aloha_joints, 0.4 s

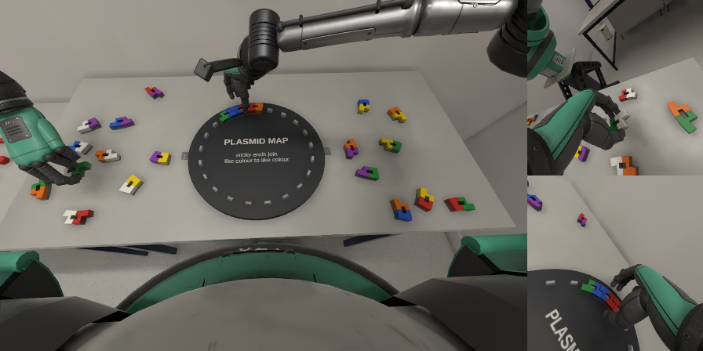R joints 103 24 -108 100 59 -52 64, 517 44 75, 1 1 -100, 90 45 1, 47, tips 14 16 124, 24 78 126, 6 78 126, -10 40 66, -22 39 59. L joints 107 82 -113 98 113 -106 -140, 322 421 66, 1 0 -100, 92 40 0, 25, tips 15 -27 124, 23 -66 126, 7 -66 125, -10 -42 57, -22 -41 51. Torso joints 271. Base. Head -2 58. Camera 107 -2 443, 44 -2 -90, -4 -100 1
[1.863, 1.430, -1.977, 1.709, 1.977, -1.855, -2.445, 0.26, 0.015, -0.027, 0.124, 0.023, -0.066, 0.126, 0.007, -0.066, 0.125, -0.010, -0.042, 0.057, -0.022, -0.041, 0.051, 1.792, 0.421, -1.882, 1.747, 1.033, -0.915, 1.122, 0.49, 0.014, 0.016, 0.124, 0.024, 0.078, 0.126, 0.006, 0.078, 0.126, -0.010, 0.040, 0.066, -0.022, 0.039, 0.059, 0.271, 0.000, 0.000, 0.000, -0.043, 1.017]

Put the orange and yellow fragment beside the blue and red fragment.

[1.881, 1.156, -1.994, 1.659, 2.201, -1.666, -2.115, 0.10, 0.017, -0.048, 0.117, 0.022, -0.054, 0.122, 0.006, -0.056, 0.121, -0.011, -0.042, 0.056, -0.022, -0.042, 0.051, 1.857, 0.707, -1.929, 1.966, 0.941, -1.155, 1.486, 0.49, 0.015, 0.016, 0.125, 0.024, 0.078, 0.126, 0.006, 0.078, 0.125, -0.010, 0.040, 0.065, -0.021, 0.040, 0.059, 0.270, 0.000, 0.000, 0.000, -0.043, 1.016]
